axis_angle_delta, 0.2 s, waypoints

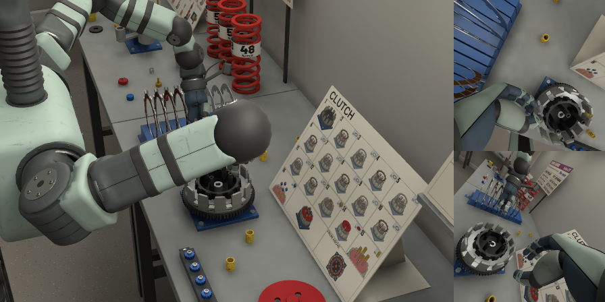R 453 51 193, -2 19 -98, 63 77 13, 30, tips 13 18 104, 20 60 105, 5 61 105, -8 34 56. L 450 274 129, -13 -91 -38, -11 -37 92, 12, tips 13 -27 104, 20 -52 105, 5 -51 105, -9 -34 55. Base. Camera 52 -1069 1054, 26 78 -57, 95 -32 -1

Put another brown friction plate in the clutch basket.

right position: 0.0 0.0 0.0; thumb: 0.0 0.0 0.0; index: 0.0 0.0 0.0; middle: 0.0 0.0 0.0; ring: 0.0 0.1 0.0
left position: -0.1 1.5 1.1; rotation: 0.50 -0.53 -0.68 8.8; gripper: 1.2; thumb: 0.0 0.0 0.0; index: 0.0 0.0 0.0; middle: 0.0 0.0 0.0; ring: 0.0 0.0 0.0
base: 0.0 0.0 0.0
